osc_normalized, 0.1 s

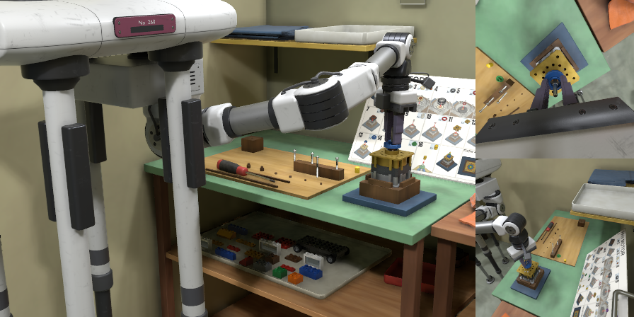R 666 -329 945, -1 0 -100, -48 -88 0, 23. Base. Camera -696 -983 1309, 73 62 -27, 64 -77 -2

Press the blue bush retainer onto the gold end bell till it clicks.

[0.000, 0.000, -0.013, 0.000, 0.000, 0.000, 0.72, 0.000, 0.000, 0.000]
